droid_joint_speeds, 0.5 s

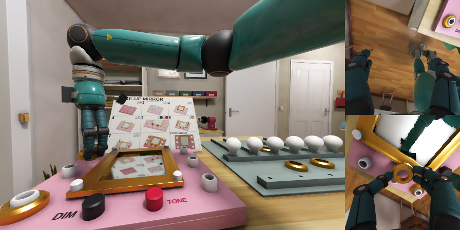R joints 114 28 -71 81 -87 94 51, 493 55 91, -1 -1 -100, -90 -44 1, 41, tips 0 -29 145, 12 28 146, -12 29 146. L joints 28 120 22 127 -52 91 -40, 320 301 218, 0 0 -100, 0 -100 0, 126, tips 0 75 145, 12 -74 147, -12 -74 147. Torso joints 414. Base. Head -20 2. Camera 185 -31 174, 94 -34 -3, -34 -94 0

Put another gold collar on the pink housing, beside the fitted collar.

[0.03, -0.26, -0.05, -0.32, -0.05, -0.05, -0.01, 0.79, 0.000, 0.000, 0.000, 0.000, 0.000, 0.000, 0.000, 0.000, 0.000, 0.00, 0.00, 0.00, 0.00, 0.00, 0.00, 0.00, 0.00, 0.000, 0.000, 0.000, 0.000, 0.000, 0.000, 0.000, 0.000, 0.000, 0.000, 0.000, 0.000, 0.000, 0.00, 0.00]
